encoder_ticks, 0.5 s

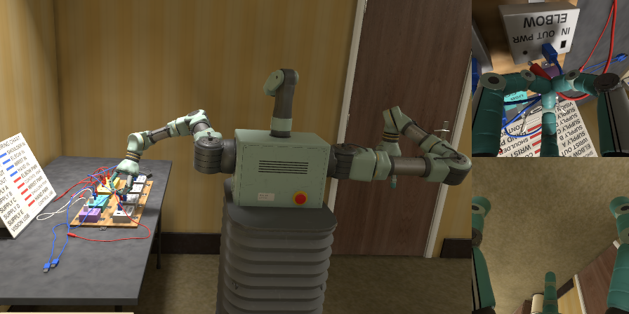R joints 97 101 -68 129 -133 149 150, 231 -475 273, 0 0 -100, 100 0 0, 142, tips 0 -82 147, 71 41 147, -71 41 147. L joints 97 2 115 83 -116 -68 -15, 371 568 107, -44 26 -86, -80 -55 24, 1, tips 0 8 132, 7 -4 129, -7 -7 133. Torso joints 312. Base. Camera -1120 253 719, 96 -10 -27, -8 -99 7
3154,3194,1275,3512,534,3746,3757,142,0,-82,147,71,41,147,-71,41,147,3153,2074,3360,2991,726,1273,1873,1,0,8,132,7,-4,129,-7,-7,133,312,0,0,2048

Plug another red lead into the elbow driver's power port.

3154,3194,1276,3513,534,3747,3757,142,0,-82,147,71,41,147,-71,41,147,3098,2054,3349,2957,717,1257,1947,0,0,2,127,4,-2,127,2,1,125,312,0,0,2048
